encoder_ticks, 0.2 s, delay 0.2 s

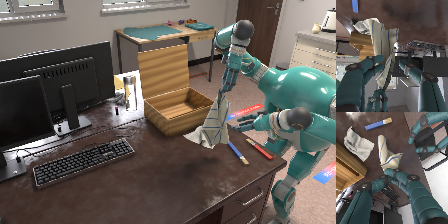R joints 156 47 -81 70 109 -105 -1, 550 -47 367, 25 0 -97, 48 87 12, 0, tips 0 -3 143, 12 -7 142, -12 4 146. L joints 108 76 -53 100 -53 53 57, 566 61 262, 18 -84 -51, 98 20 1, 33, tips 0 25 145, 12 -25 146, -12 -25 146. Torso joints 323. Base. Camera 1255 599 810, -48 -72 -51, -83 55 1
3824,2580,1132,2848,3288,857,2039,0,0,-3,143,12,-7,142,-12,4,146,3281,2909,1441,3187,1442,2652,2701,33,0,25,145,12,-25,146,-12,-25,146,323,0,0,2048

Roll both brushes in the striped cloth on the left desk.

3824,2580,1132,2849,3288,857,2040,0,0,19,128,12,-19,134,-12,-18,134,3296,2791,1441,3027,1478,2774,2562,32,0,23,145,12,-24,147,-12,-25,146,323,0,0,2048
